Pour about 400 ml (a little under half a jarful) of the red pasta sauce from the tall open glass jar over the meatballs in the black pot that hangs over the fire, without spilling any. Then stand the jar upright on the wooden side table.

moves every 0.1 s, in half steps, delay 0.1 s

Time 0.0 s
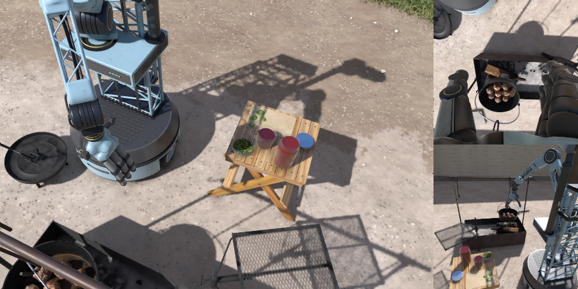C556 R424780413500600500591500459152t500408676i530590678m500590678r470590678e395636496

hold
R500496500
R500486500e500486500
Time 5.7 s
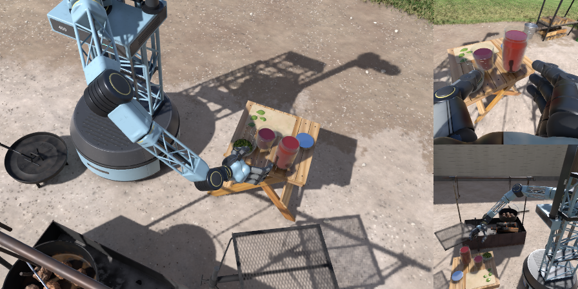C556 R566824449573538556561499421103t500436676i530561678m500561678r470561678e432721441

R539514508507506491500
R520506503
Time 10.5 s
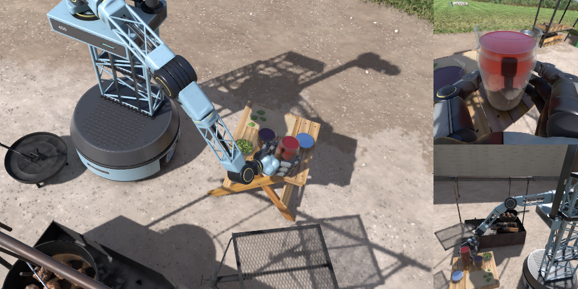C556 R600839467577531555558500419091t500441676i530554678m500555678r470554678e481733473

Rt500504500i500495500m500500501r500495500
Rt500503500i500498500m500498500r500498500
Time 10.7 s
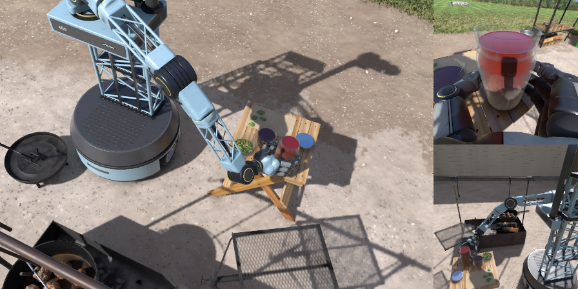C556 R600839467577531555558500419089t500441676i530553678m500554678r470552678e481733473

Rt500515500i500493500m500492500r500493500
Rt500526497i500487499m500485498r500487499
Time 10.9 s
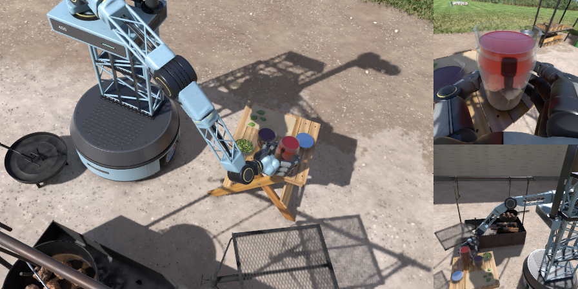C556 R600839467577531555558500419089t500442676i530552678m500554678r470552678e481733473

Rt500531495i500483498m500483498r500484498
Rt500531495i500482498m500481498r500482498
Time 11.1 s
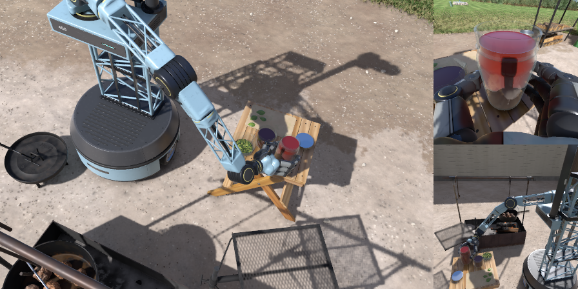C556 R600839467577531555558500418086t500444676i530552678m500553678r470551678e481733473

Ri500482498r500482498
hold
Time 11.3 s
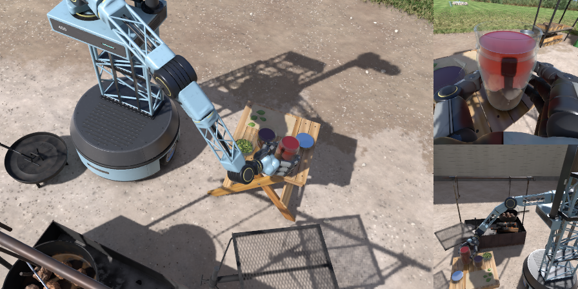C556 R600839467577531555558500418085t500444676i530552678m500553678r470551678e481732473

hold
hold
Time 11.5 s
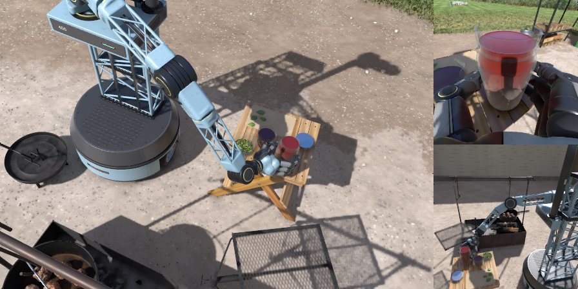C556 R600839467577531555558500418085t500444676i530551678m500553678r470551678e481732473

hold
R498498499
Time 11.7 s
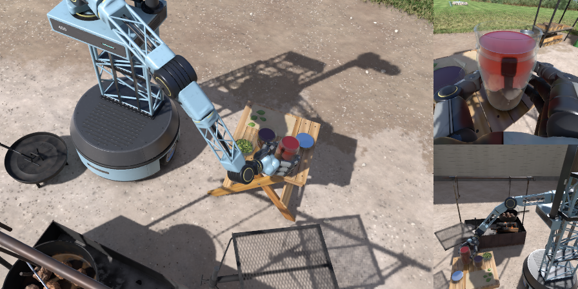C556 R600839467577531555558500418085t500444676i530551678m500553678r470551678e481732473

hold
hold
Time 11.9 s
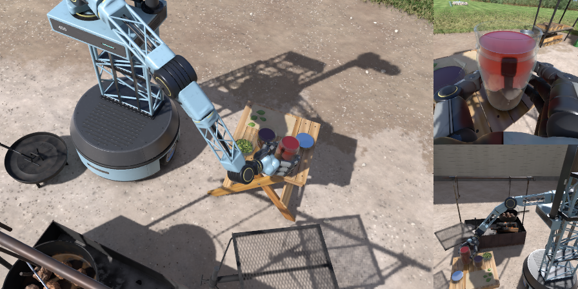C556 R600839467577531555558500418085t500444676i530551678m500553678r470551678e481732473

R498484499
R498466499
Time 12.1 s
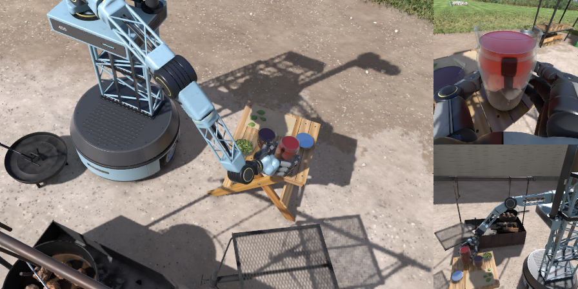C556 R600839467577531555558500418085t500444676i530551678m500553678r470551678e481732473

R500440497
R498420496500500497500
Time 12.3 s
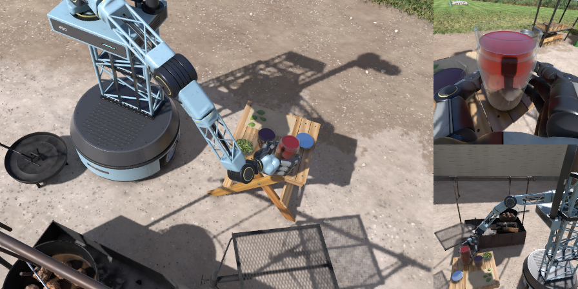C556 R600836467577531555558501418085t500444676i530551678m500553678r470551678e481729472

R477404484500506497500
R455404470500510500500e467380461
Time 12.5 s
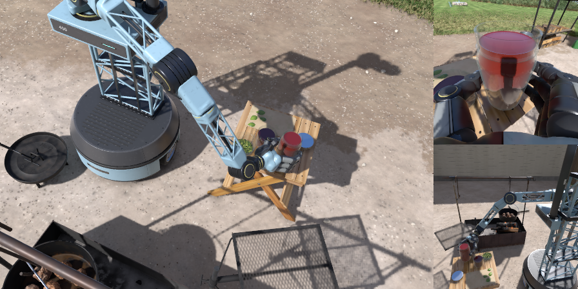C556 R600828466578531554557500418085t500444676i530551678m500553678r470551678e480722470

R432418454500516500500
R417440447501520498500e439412455
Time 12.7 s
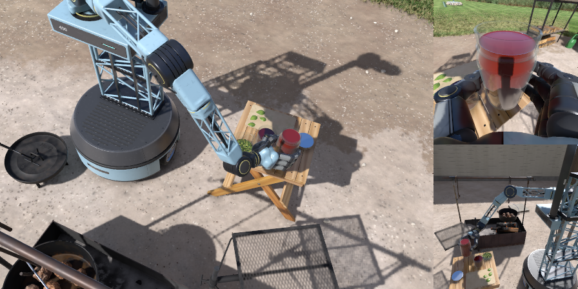C556 R593817461582531548551500414085t500444676i530551678m500553678r470551678e474703463

R407460440501522498500
R408472438500524500500
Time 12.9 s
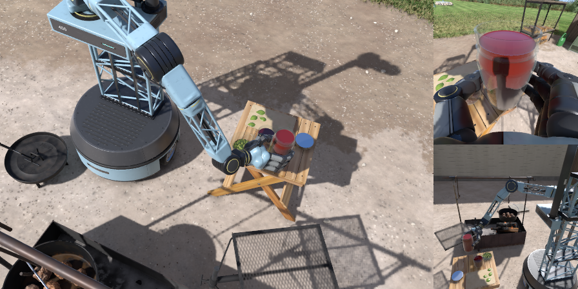C556 R585813456585531543545500411085t500444676i530551678m500553678r470551678e470699460

R407482440500524500500
R402486441501524498500e428470462
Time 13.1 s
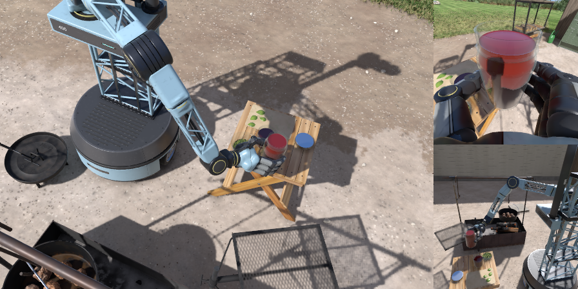C556 R574811448589531532534500406085t500444676i530551678m500553678r470551678e458691453

R402492441501524498500e432476467
R404494440500524500500
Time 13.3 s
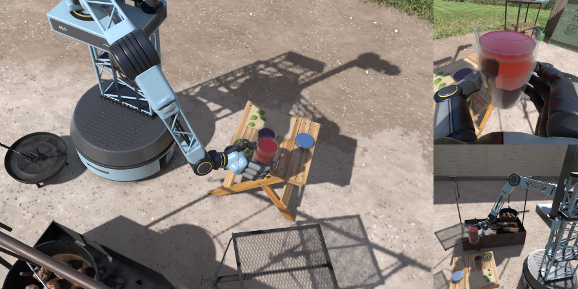C556 R566811443591531526528500404085t500444676i530551678m500553678r470551678e454689451

R404492440500524500500
R402494444500524500500
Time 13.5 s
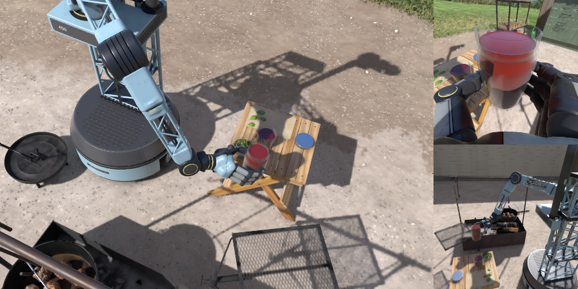C556 R556811436593531518519499402085t500444676i530551678m500553678r470551678e447687447

R402496444501524498500e433486478
R404494445501526498500
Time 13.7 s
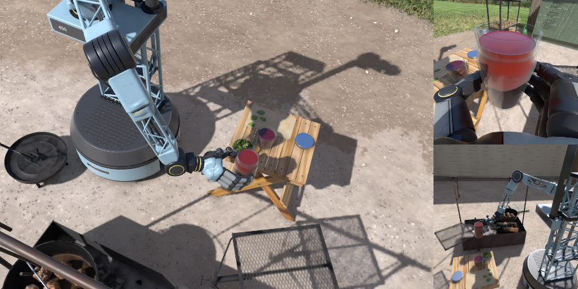C556 R546811429595531509510500400085t500444676i530551678m500553678r470551678e438685444

R402494446500526500500
R401494448500526500500
